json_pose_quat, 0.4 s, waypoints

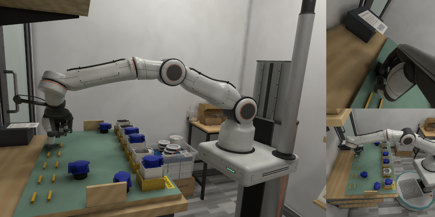R 787 -282 25, 3 6 -100, -13 -99 -7, 0, tips 25 52 154, 26 80 156, 9 61 95, -14 58 85, -30 58 77. Base. Camera 829 684 380, -48 -85 -19, -87 48 5
{"arm": {"position": [0.787, -0.282, 0.025], "rotation": [0.033, -0.997, 0.066, -0.011], "gripper": 0.000, "thumb": [0.025, 0.052, 0.154], "index": [0.026, 0.080, 0.156], "middle": [0.009, 0.061, 0.095], "ring": [-0.014, 0.058, 0.085], "little": [-0.030, 0.058, 0.077]}, "base": [0.000, 0.000, 0.000]}

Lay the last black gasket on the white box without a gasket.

{"arm": {"position": [0.780, -0.275, 0.047], "rotation": [0.033, -0.998, 0.055, -0.010], "thumb": [0.025, 0.056, 0.153], "index": [0.026, 0.076, 0.155], "middle": [0.009, 0.064, 0.091], "ring": [-0.015, 0.060, 0.081], "little": [-0.030, 0.059, 0.074]}}
